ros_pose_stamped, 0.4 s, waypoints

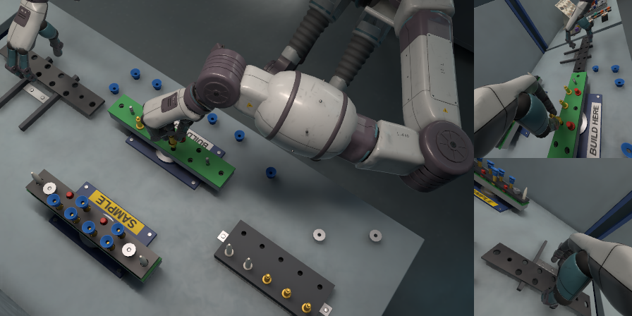R 790 -416 79, 0 0 -100, 100 5 0, 71, tips 22 12 154, 30 104 155, 6 104 155. L 760 -4 125, 2 1 -100, -70 72 0, 0, tips 21 -43 152, 24 -69 155, 9 -56 79. Base. Camera 1088 428 1058, -36 -27 -89, -63 78 2
right_pose: {position: {x: 0.7902, y: -0.4155, z: 0.0785}, orientation: {x: -0.690, y: -0.723, z: 0.002, w: 0.000}}
right_gripper: {position: 0.0711}
right_thumb: {thumb_x: 0.0216, thumb_y: 0.0121, thumb_z: 0.1535}
right_index: {index_x: 0.0296, index_y: 0.1036, index_z: 0.1548}
right_middle: {middle_x: 0.0055, middle_y: 0.1036, middle_z: 0.1546}
left_pose: {position: {x: 0.7601, y: -0.0036, z: 0.1249}, orientation: {x: -0.375, y: 0.927, z: 0.003, w: 0.010}}
left_gripper: {position: 0.0000}
left_thumb: {thumb_x: 0.0210, thumb_y: -0.0429, thumb_z: 0.1525}
left_index: {index_x: 0.0245, index_y: -0.0695, index_z: 0.1545}
left_middle: {middle_x: 0.0087, middle_y: -0.0559, middle_z: 0.0786}
base: {forward: 0.0000, left: 0.0000, turn_left: 0.000}

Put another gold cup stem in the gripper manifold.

right_gripper: {position: 0.0710}
right_thumb: {thumb_x: 0.0216, thumb_y: 0.0117, thumb_z: 0.1535}
right_index: {index_x: 0.0296, index_y: 0.1039, index_z: 0.1548}
right_middle: {middle_x: 0.0055, middle_y: 0.1034, middle_z: 0.1546}
left_pose: {position: {x: 0.7636, y: -0.0041, z: 0.1063}, orientation: {x: -0.375, y: 0.927, z: 0.003, w: 0.010}}
left_thumb: {thumb_x: 0.0243, thumb_y: -0.0560, thumb_z: 0.1484}
left_index: {index_x: 0.0264, index_y: -0.0562, index_z: 0.1498}
left_middle: {middle_x: 0.0087, middle_y: -0.0559, middle_z: 0.0785}
base: {forward: 0.0001, left: -0.0001, turn_left: 0.000}
